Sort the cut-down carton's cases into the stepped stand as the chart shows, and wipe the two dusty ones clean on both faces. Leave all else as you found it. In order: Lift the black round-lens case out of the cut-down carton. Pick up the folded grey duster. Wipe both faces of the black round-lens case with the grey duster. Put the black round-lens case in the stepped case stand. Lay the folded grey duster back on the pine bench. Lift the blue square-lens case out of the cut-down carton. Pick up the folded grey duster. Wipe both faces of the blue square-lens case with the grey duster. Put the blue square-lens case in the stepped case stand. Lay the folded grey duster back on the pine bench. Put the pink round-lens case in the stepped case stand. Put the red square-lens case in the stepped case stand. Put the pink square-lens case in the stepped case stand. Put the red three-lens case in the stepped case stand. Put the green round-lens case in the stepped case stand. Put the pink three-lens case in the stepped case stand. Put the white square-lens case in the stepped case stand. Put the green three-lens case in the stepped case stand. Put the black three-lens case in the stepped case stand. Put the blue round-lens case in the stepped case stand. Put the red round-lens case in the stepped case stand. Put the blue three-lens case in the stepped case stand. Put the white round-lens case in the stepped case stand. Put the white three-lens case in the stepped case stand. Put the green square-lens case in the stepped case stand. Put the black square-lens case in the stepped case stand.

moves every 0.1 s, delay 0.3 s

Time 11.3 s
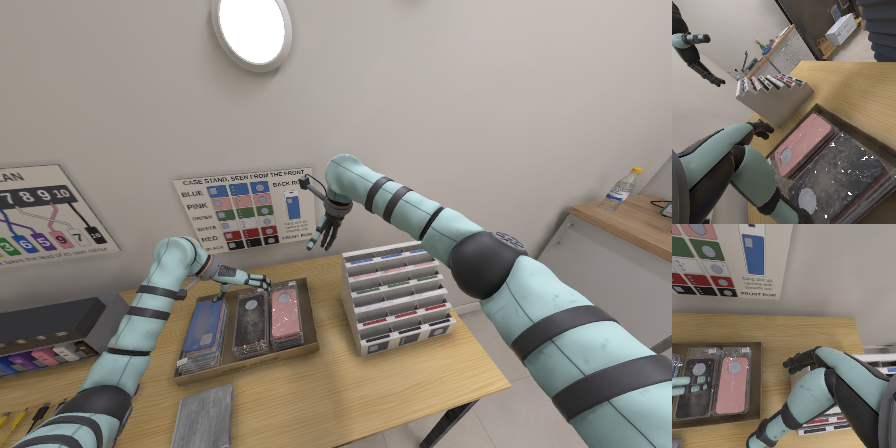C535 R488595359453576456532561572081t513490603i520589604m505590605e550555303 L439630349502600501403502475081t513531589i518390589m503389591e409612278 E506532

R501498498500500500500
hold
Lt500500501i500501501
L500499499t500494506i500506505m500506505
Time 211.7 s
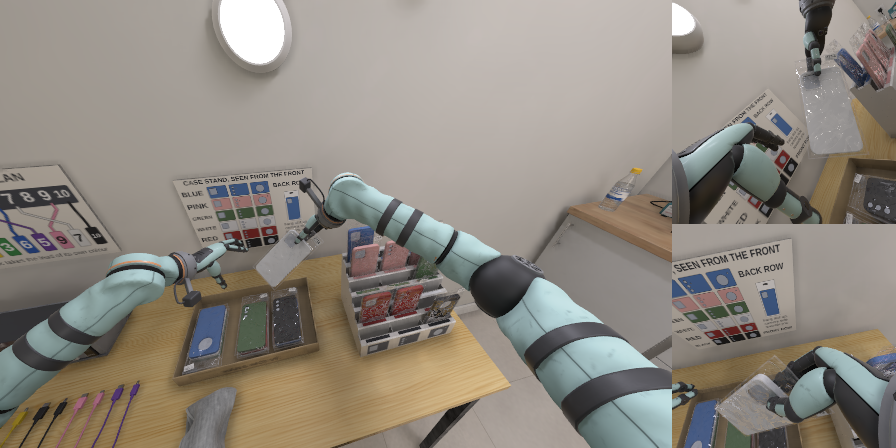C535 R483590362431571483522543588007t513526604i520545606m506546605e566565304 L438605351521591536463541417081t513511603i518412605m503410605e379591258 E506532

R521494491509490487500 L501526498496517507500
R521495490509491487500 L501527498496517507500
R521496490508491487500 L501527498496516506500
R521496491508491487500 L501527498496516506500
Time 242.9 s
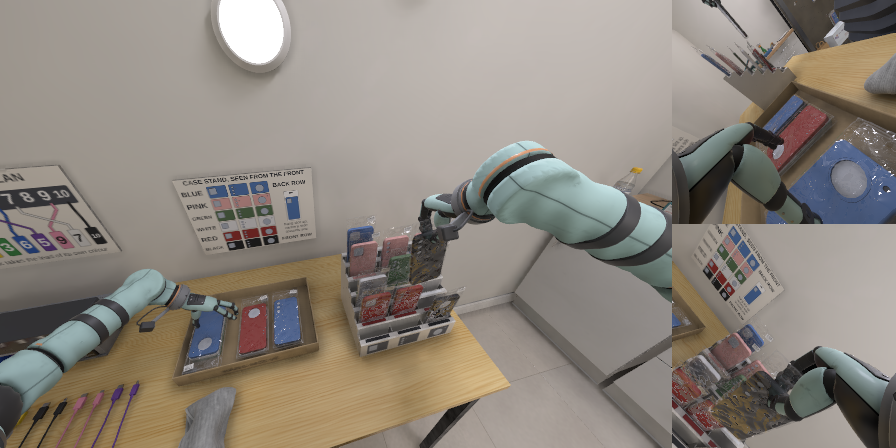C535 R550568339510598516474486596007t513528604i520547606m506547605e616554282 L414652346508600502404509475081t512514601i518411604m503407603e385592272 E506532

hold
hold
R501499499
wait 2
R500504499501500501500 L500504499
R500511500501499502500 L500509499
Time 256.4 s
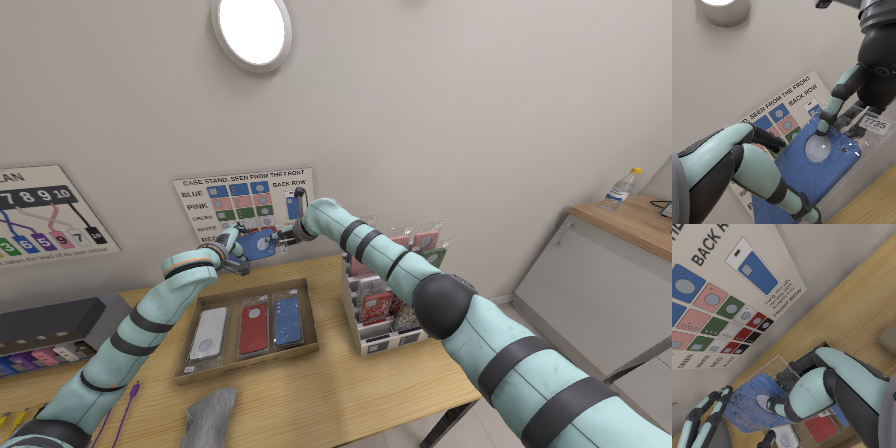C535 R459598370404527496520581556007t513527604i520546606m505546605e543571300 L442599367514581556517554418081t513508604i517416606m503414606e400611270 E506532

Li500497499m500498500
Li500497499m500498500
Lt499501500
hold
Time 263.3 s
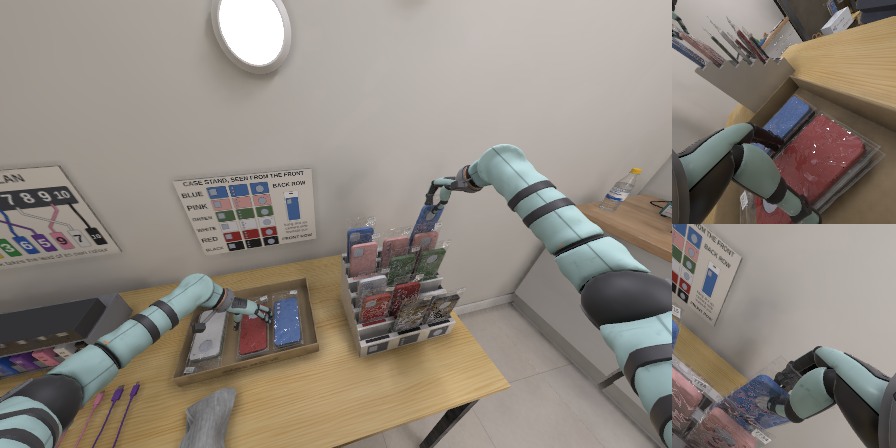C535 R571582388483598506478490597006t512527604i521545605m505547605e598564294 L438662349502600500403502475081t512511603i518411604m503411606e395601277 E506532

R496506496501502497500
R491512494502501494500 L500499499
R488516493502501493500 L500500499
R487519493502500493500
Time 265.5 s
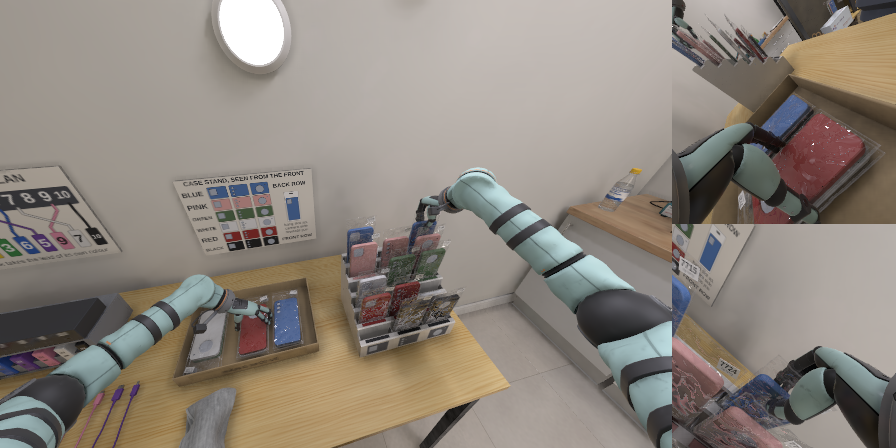C535 R566594386496599510482489598017t512522605i520551606m505552605e599571292 L438662349502600500403502475079t513507604i518416606m503415605e396601278 E506532

Rt500494500 Lt500490502i500506500
Rt500495500i500502500 Lt500488502m500503500
Rt500495499 Lt500487503i500507501m500504500
Rt500494499 L500500498501500500500
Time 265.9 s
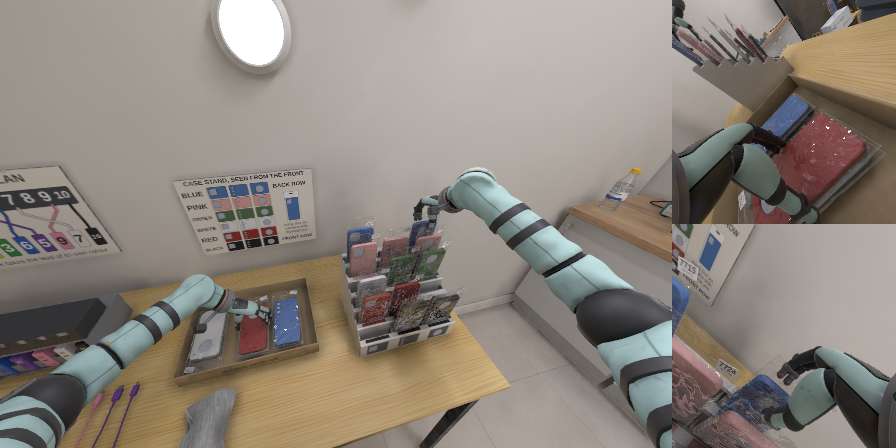C535 R566595386495599510482489598043t513512605i520568605m506568605e599571292 L438662349502600500403502475077t513507604i518417606m503417605e396601277 E506532

hold
Rt500492500
Rt500491500 Li499508501
R501496497t500491500
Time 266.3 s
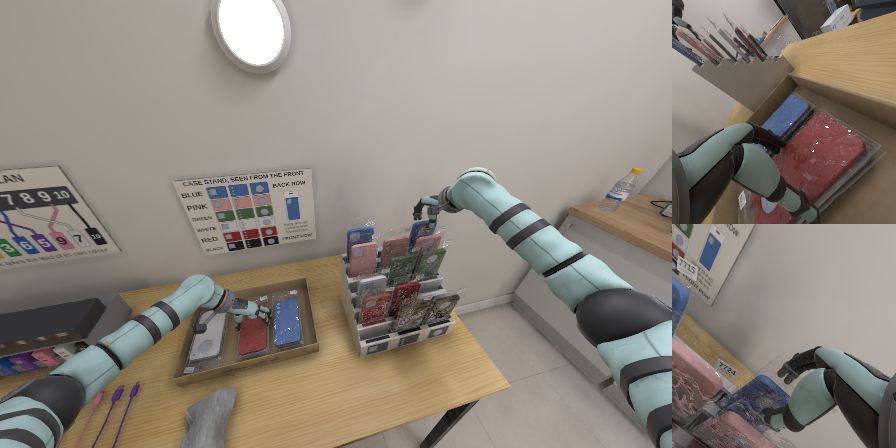C535 R566595386496599510482490598043t513513604i520569605m506569605e599571292 L438662349501600501403501475077t513507604i518418606m503417605e395601277 E506532

R501495497t500491500
R501494497t500491499
R500491497t499491499
R500485496t499491499
R501476496t499490500
R501468497
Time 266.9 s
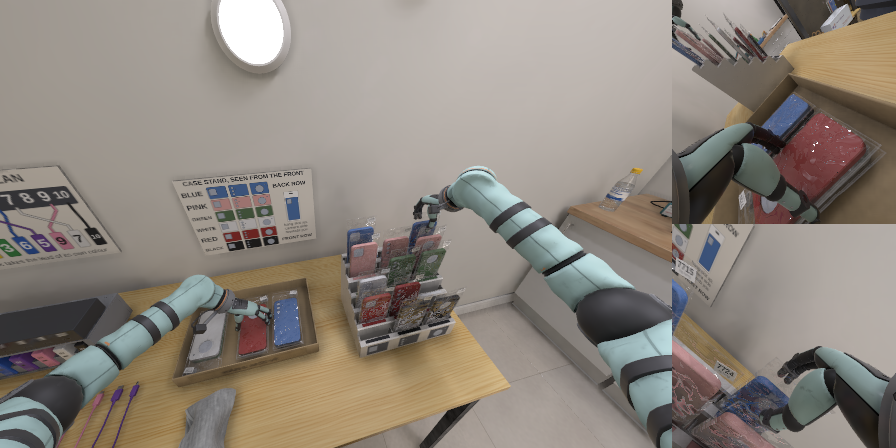C535 R566593386496599510482490598045t513511604i520569605m506569605e599570292 L438662349501600501403501475077t513507604i518418606m503417605e395601277 E506532

R499464498t500499500 L500499499
R496462496499501501500t500506500 L500497500
R488465490497503502500t500507500 L500493499
R478471481494505504500t500506500e497481503 L501487499
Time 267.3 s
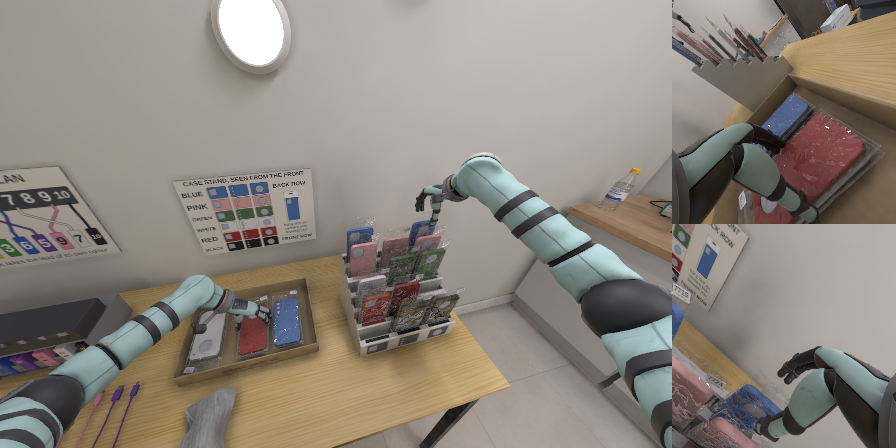C535 R566583386495599510482489598054t512502604i520569605m506569605e599564294 L438662349501600501403501475076t512507604i517418606m503417605e395601278 E506532

R472475475492506506500 L501479498
R471478472491506507500 L502469497501502500500
R469481472490507507500 L506467496505505500500
R467485473489508506500 L512474494509510500500
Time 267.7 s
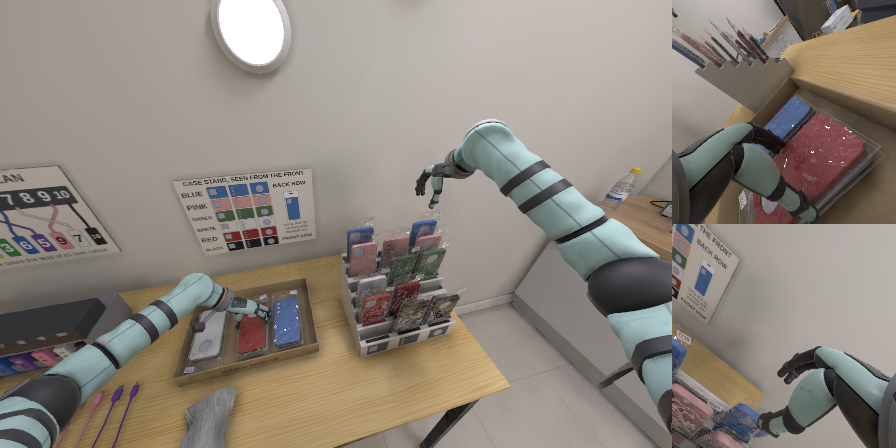C535 R560570381492600506487494599048t512508604i520568605m506569605e598557295 L438660349502600501403502475076t512506604i517418606m503417605e394600277 E506532

R465491476489508506500 L516480492512513501500
R462498479489508506500 L516483491513513501500
R460505482488508506500 L516483491512513500500
R460511485488509505500 L516483492512514500500
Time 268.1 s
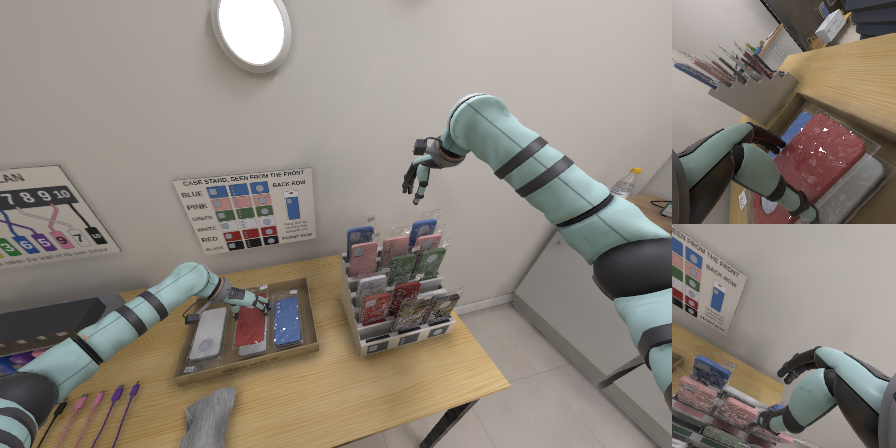C535 R544562368481598491499509600046t512510604i520568605m506569605e594549297 L442646348501599511401503486076t512506604i517418606m503417605e389595275 E506532

R461516488489509505500 L516483492513514500500
R463520491489509504500 L516483491513514500500
R464523493489508503500 L516483491513514500500
R465525494490508503500 L517483492513514501500
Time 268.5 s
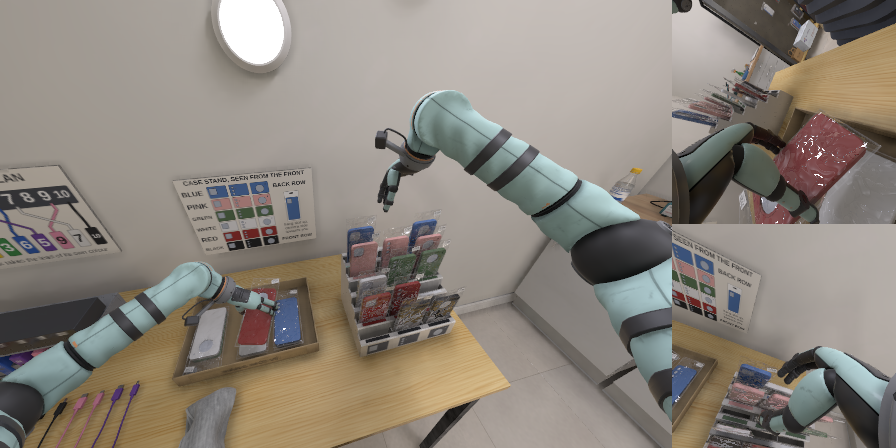C535 R526566361472593477511527596046t512510604i520568605m506569605e585547300 L449639345505595530400503508076t512506604i517418606m503417605e388596273 E506532

R466528495491508503500 L516484492513513501500
R467529497491508503500 L516484492513513500500
R467529498491508503500 L516484491513514500500
R467529498491507502500 L516483492513514500500
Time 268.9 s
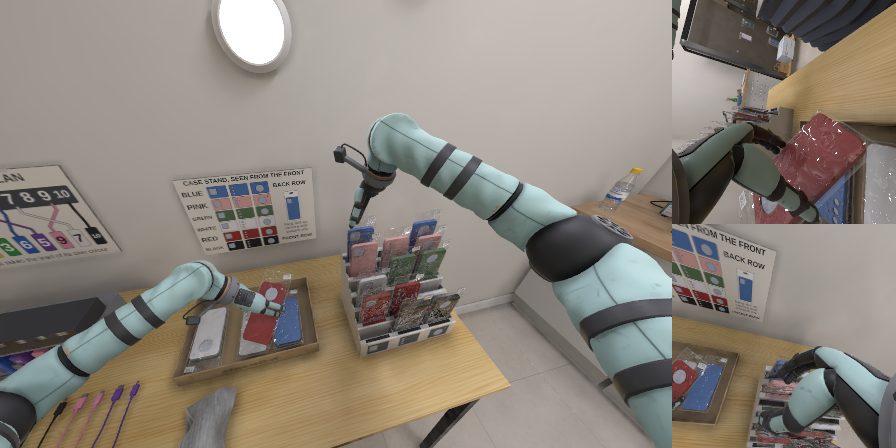C535 R509577358464587466521543588046t512510604i520568605m506569605e573549304 L456632342512588547404497529076t512506604i517418606m503417605e388596271 E506532

R470527498492507502500 L515484493512513500500
R474524498494506502500 L514485493512512501500
R480518498495505501500 L512488493510510501500
R488511498497503501500 L509491495506507500500
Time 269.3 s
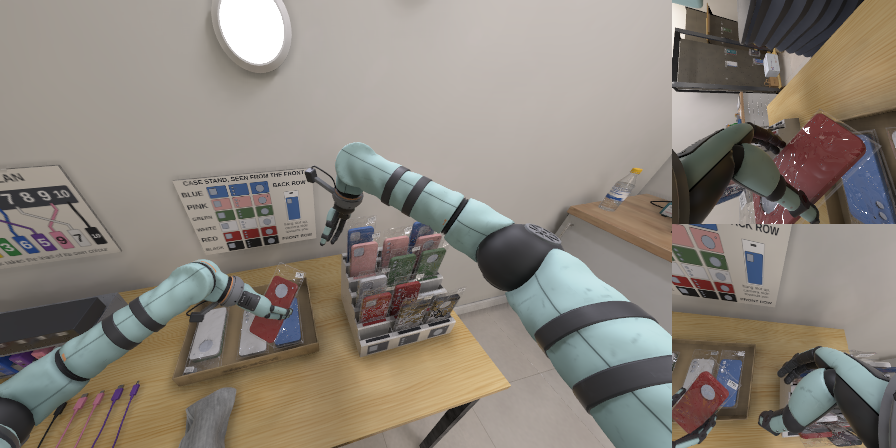C535 R494590357457580458529556577046t512510604i520568605m506569605e557554304 L463625339523577560412489547076t512506604i517418606m503417605e388597271 E506532

R494505498499502501500 L505495497503504499500
hold
R501499499 L501498499
hold
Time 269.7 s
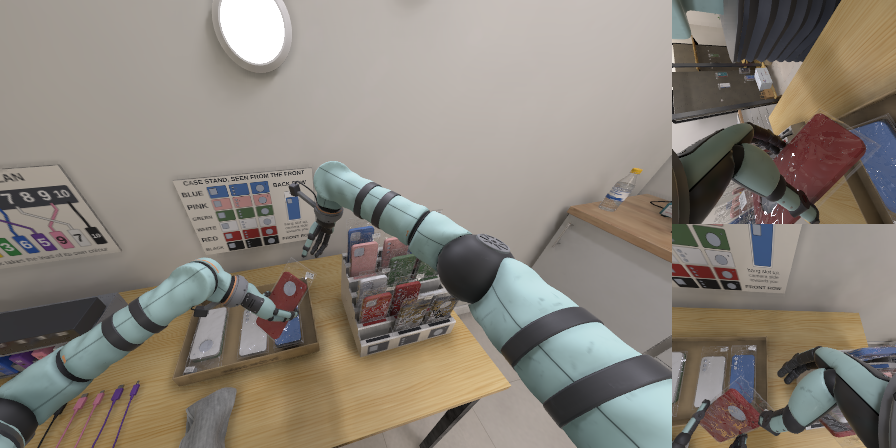C535 R486598357453576455533562571046t512510604i520568605m506569605e548556303 L468621338530569565419482556076t512506605i517418605m503417605e389597272 E506532

hold
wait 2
R502498498
hold
hold
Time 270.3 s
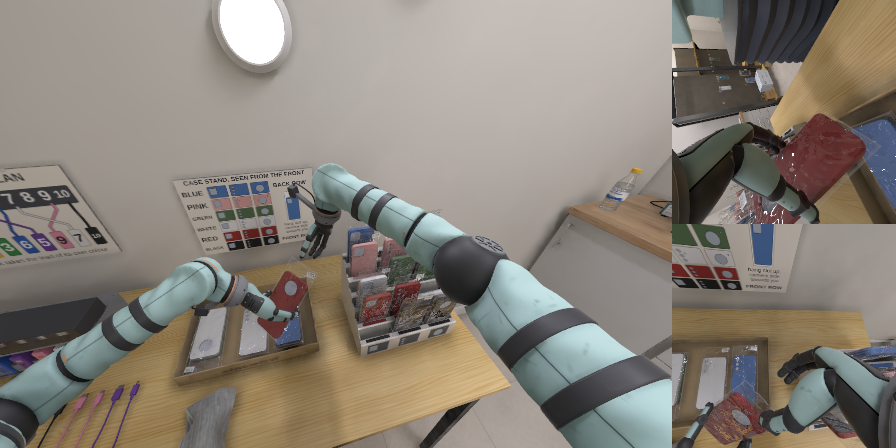C535 R485598357452576456533562571046t512510604i520568605m506569605e548556303 L468621338531569566419483557076t512506605i517418605m503417605e389597271 E506532

hold
R500502496t500505500i500495500m500495500
R498507492499501500500
R494513488t500505500i500495500m500495500
R491517485499500499500t500504500i500495500m500495500
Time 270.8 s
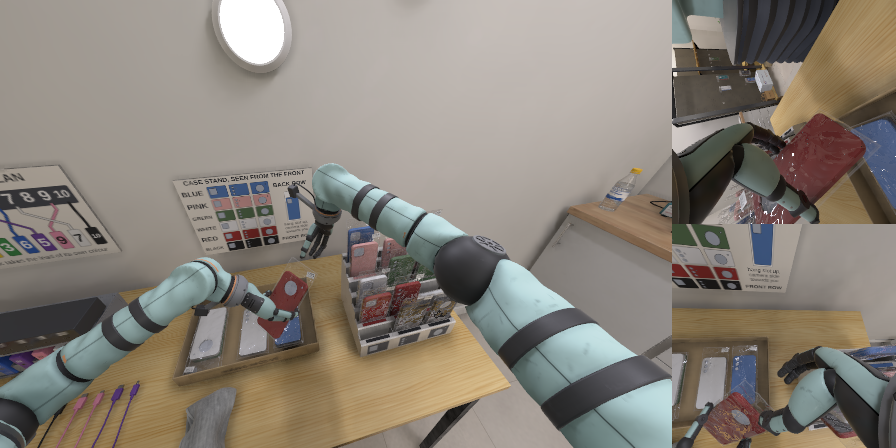C535 R485598357452576456533562571046t513510604i520568605m506569605e549557303 L468621338531569566419483557076t512506605i517418605m503417605e389597271 E506532

R488518484t500504500i500495500m500495500
R487517484i500495500m500495500
R490513487t500504500i500495500m500495500
R495508492i500495500m500495500
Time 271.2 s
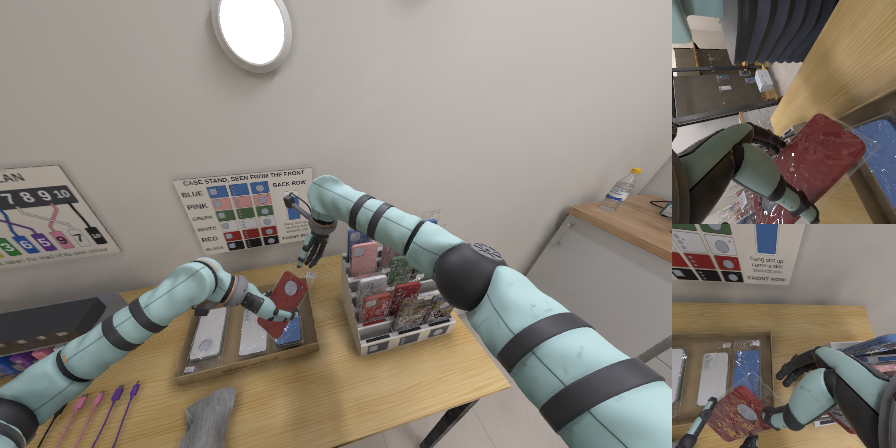C535 R482605352453576455534563570033t513516604i520561605m505562605e548561303 L468621338531569565419483557076t512506605i517418605m503417605e389597271 E506532

R498503495t500504500i500495500m500495500 Lt500489502i500509501m500505500
Rt500504500i500495500m500495500
Rt500504500i500495500m500495500
Rt500504500i500495500m500495500
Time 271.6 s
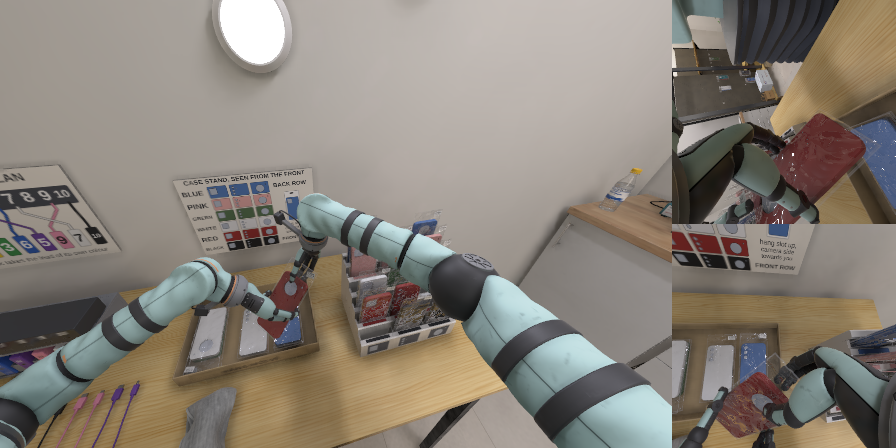C535 R478611348453576455534563570023t513520604i520555605m505556605e548564302 L468621338531569566419483557076t512506605i517418605m503417605e389597272 E506532

Rt500504500i500495500m500495500
Rt500504500i500495500m500495500
Rt500504500i500494500m500495500
Rt500501500i500497500m500499500
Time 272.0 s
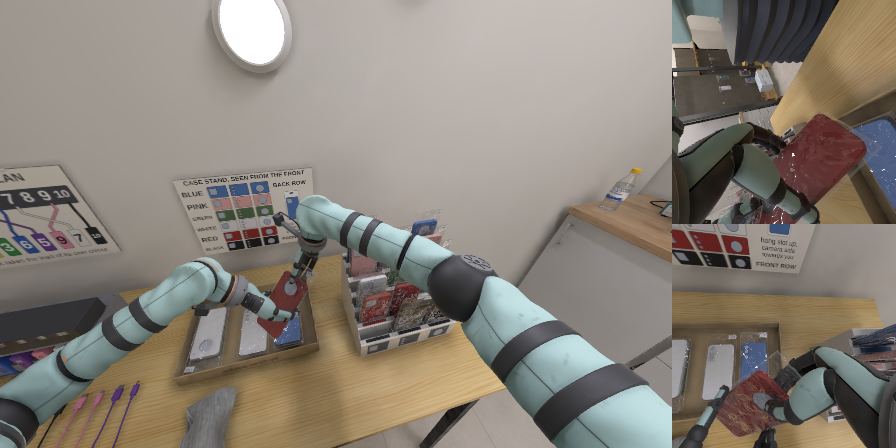C535 R477611348453576455534563570013t513524604i520549605m505550605e548564302 L468621338531569566419483557076t512507604i518419606m503418605e389597272 E506532

Rt500505499i499498499m500498499
Rt501511497i499496498m499497498
Rt501514496i498495497m499495497 Lt500491502i500505501m500502501
Lt500497501i500502500m500501500
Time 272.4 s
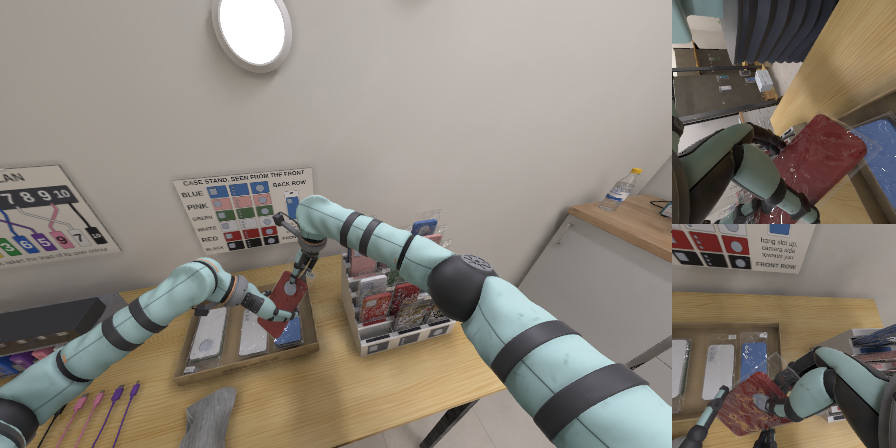C535 R477611348453576455534563570009t513525605i520546606m506547606e548564302 L468621338531569566419483557076t512507604i518419606m503418605e389597271 E506532

Rt501513496i498492497m500493497 Lt500501500i500499500m500499500
Lt500501500i500499500
Lt500502500i500498501m500498500
Lt500502499i500498500m500497500
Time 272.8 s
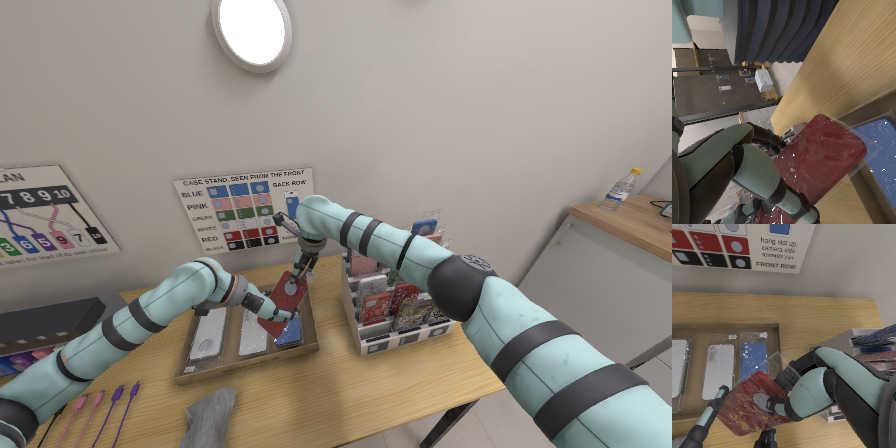C535 R477611348453576455534563570007t513527604i520546605m505546605e548564302 L468621338531569566419483557078t512508604i518418605m503417605e389597272 E506532

Lt500504499i500495499m500494500
Lt500502500
hold
Li500499500
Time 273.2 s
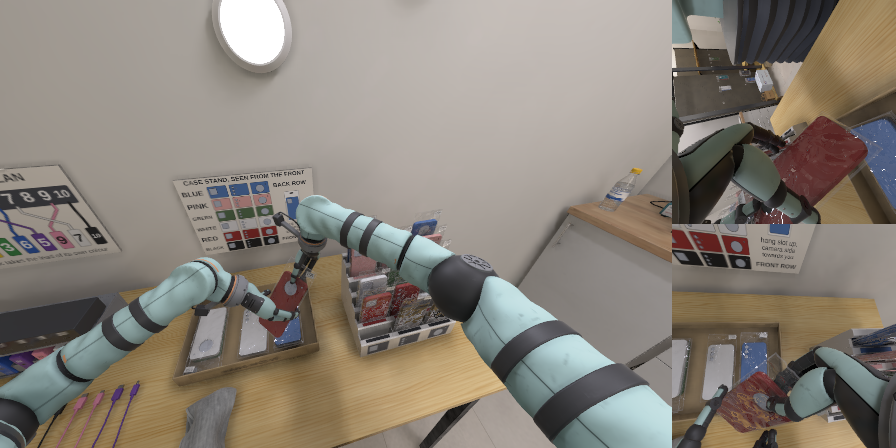C535 R477611348453576455534563570006t513527605i520546605m506546605e548564302 L468621338531569566419483557081t512510603i518414605m503414605e389597272 E506532

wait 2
L501498498
L499494494500500501500
R502497499 L497489489t501500500
R505493499501500500500 L493481482
R510488498502499500500 L490474476
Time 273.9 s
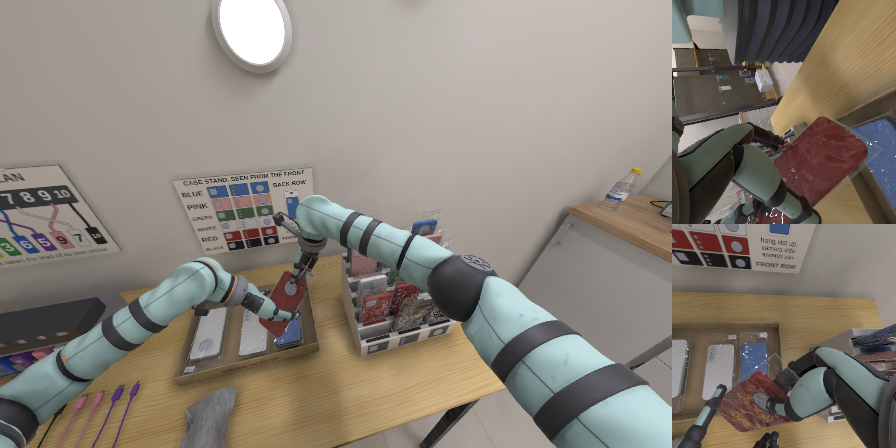C535 R477611348453576455534563570006t513527605i520546605m506546605e548564302 L468620337531569565419482557081t512511603i518412605m503411605e388597271 E506532

R519478499504496499500 L488472472498498500500e481480484
R526469500506495499500i499494498 L488475474495496500500
R532463500507494499500 L493493490492492500500
R535459501507493498500 L500512507489489499500
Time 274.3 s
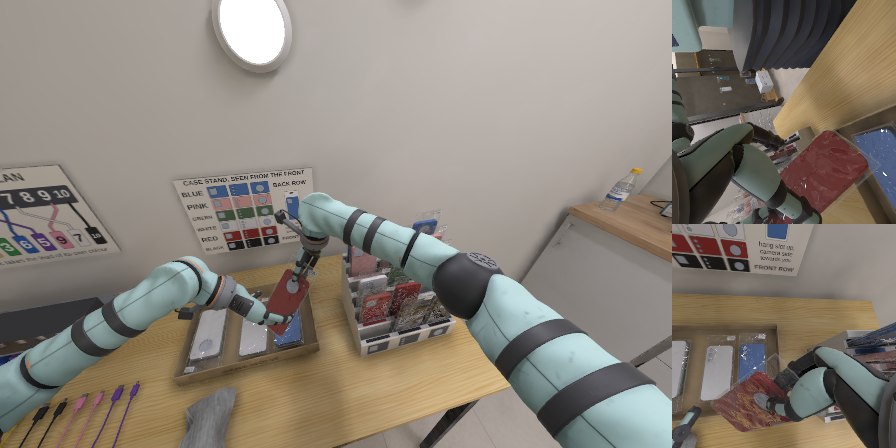C535 R479609348453576456534562571006t513527605i520546605m506546605e551563303 L465613330530569566419482556081t513511603i518412605m503411605e383591267 E506532

R537460502507493498500 L503521516487487499500
R537461502508493498500 L503524518486487500500
R539463501508492498500 L502524517487487500500
R542465500509492497500 L502523516488487500500
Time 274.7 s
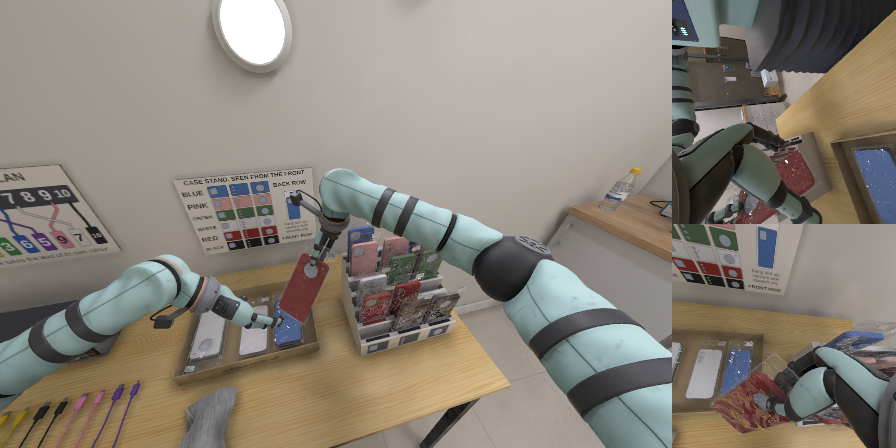C535 R494591349459583461528552581006t513527605i520546606m506546605e569554305 L461612327522577559412490546081t513511603i518412605m503411605e380588267 E506532

R545468499510492497500e534493491 L503523517488487500500
R547472500510491497500 L503524517488486500500
R549478501510490497500 L503524518488486500500
R551482502511490497500 L503524518487487500500
